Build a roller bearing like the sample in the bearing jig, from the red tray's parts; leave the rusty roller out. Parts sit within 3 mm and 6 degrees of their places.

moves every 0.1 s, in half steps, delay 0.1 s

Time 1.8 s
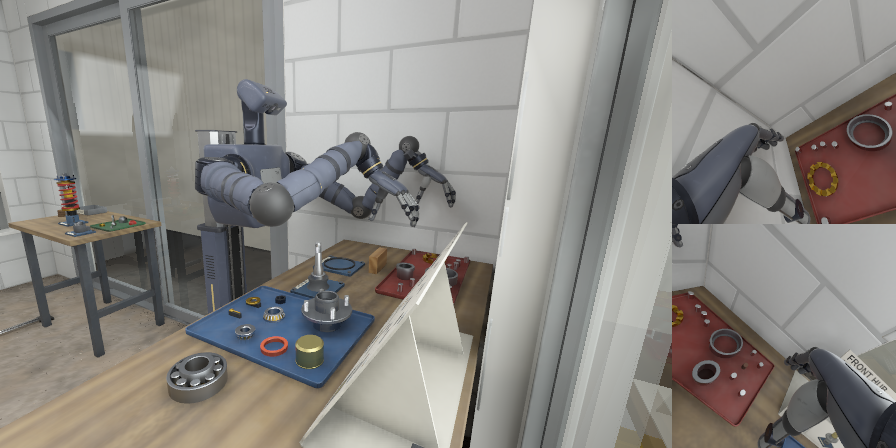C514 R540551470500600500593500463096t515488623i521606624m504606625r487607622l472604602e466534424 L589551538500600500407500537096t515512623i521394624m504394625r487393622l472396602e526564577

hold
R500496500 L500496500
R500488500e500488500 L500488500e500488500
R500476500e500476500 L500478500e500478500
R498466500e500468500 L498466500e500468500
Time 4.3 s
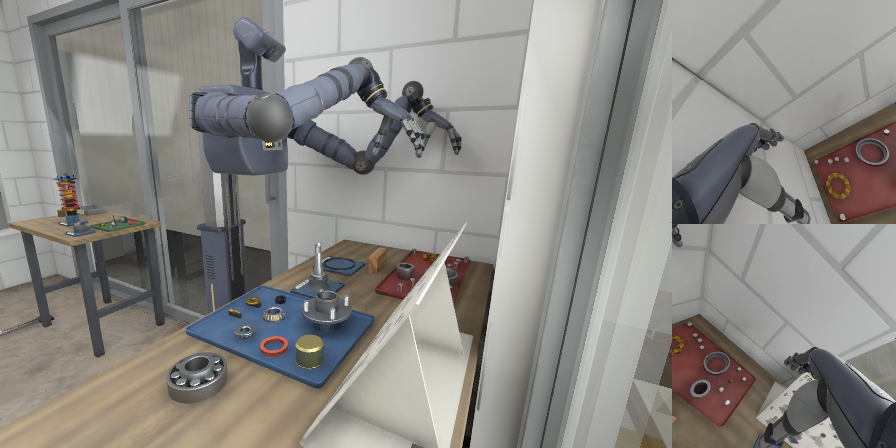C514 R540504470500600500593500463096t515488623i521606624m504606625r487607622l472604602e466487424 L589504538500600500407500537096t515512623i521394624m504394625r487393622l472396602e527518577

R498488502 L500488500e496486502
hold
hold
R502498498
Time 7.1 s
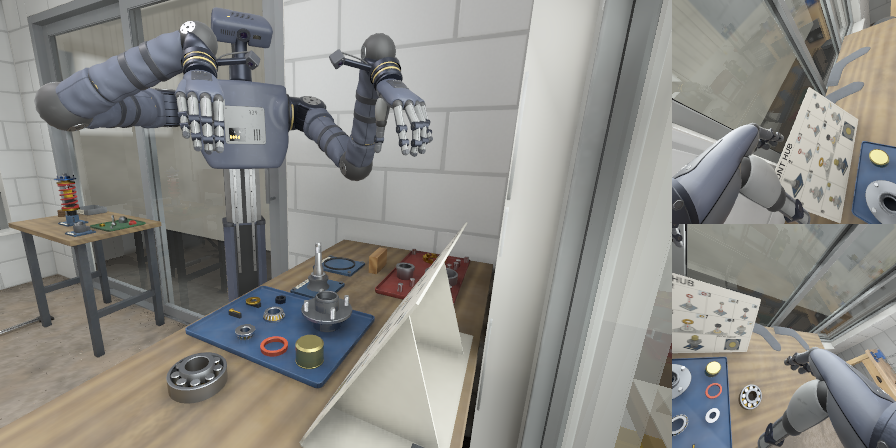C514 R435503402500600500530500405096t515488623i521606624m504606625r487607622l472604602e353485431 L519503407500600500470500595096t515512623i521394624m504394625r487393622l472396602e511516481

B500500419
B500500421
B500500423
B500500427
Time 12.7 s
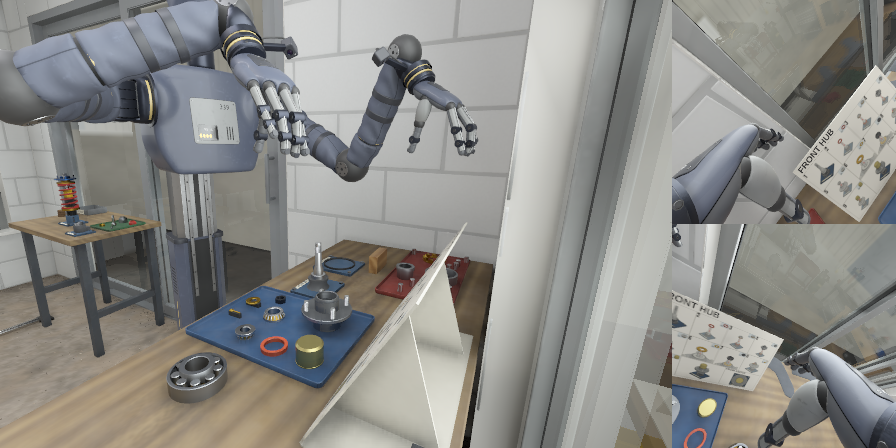C514 R482503381500600500570500429096t515488623i521606624m504606625r487607622l472604602e396485368 L553503424500600500430500571096t515512623i521394624m504394625r487393622l472396602e512516485

R496500498 L498500498 B500500526
B500500518
L496498496 B500500510
hold
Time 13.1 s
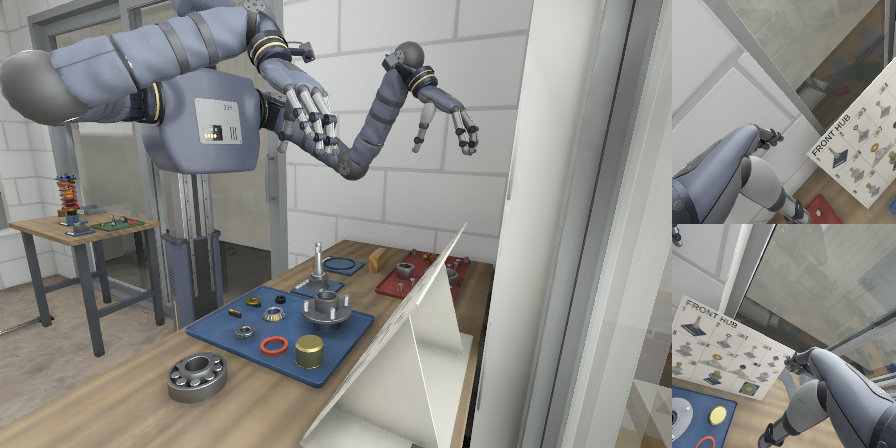C514 R489503386500600500575500433096t515488623i521606624m504606625r487607622l472604602e403485368 L558503433500600500425500567096t515512623i521394624m504394625r487393622l472396602e513516491

R498500498
hold
hold
hold
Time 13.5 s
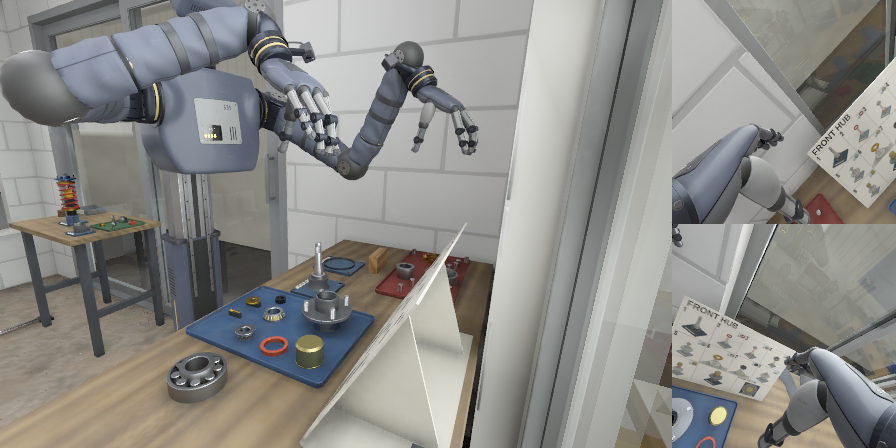C514 R488503385500600500575500433096t515488623i521606624m504606625r487607622l472604602e403485368 L557503433500600500425500567096t515512623i521394624m504394625r487393622l472396602e513516491

hold
Lt500503499i500496498m500499499
Lt499510495i500489494m500492496r500496498l500498499
Lt499517490i500483489m500488492r500492495l499493495
Lt501519486i500478484m500481486r500483489l499487490
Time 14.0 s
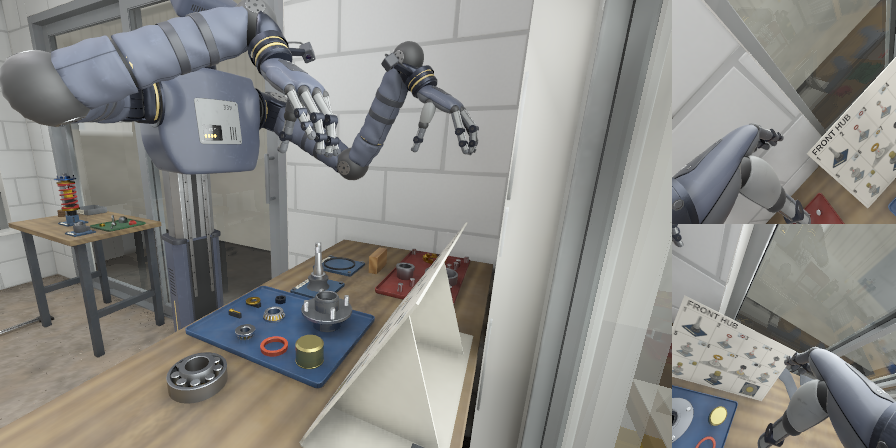C514 R488503385500600500575500433096t515488623i521606624m504606625r487607622l472604602e403485368 L557503433500600500425500567096t514519620i521390623m504389623r487391621l472395602e513516491

Lt502515488m500486489r500481486l499485487
Lt501509492m500490492l498486486
Lt498503497i500497497m500494496r500493494
Lt499501499r500497497
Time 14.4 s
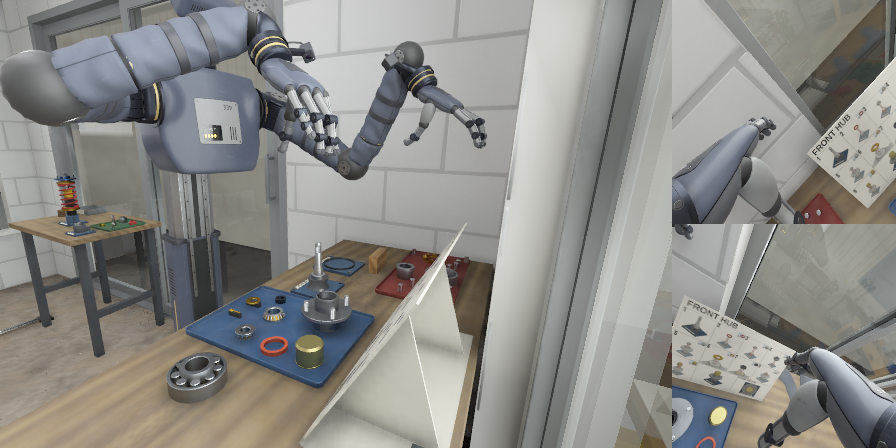C514 R488503385500600500575500433096t515488623i521606624m504606625r487607622l472604602e403485368 L557503433500600500425500567096t516536607i521371608m504373610r487372607l470379588e513516491

Lt500497502i500504503m500503503r500504503l501504504
L504490508500502500500t501490508i500512510m500512510r500512510l502512511e512492512
L508482520500506500500t500488510m500512510e524486526
L520506542500510500500t500489508i500512509m500512509r500512509l500505504e520506544
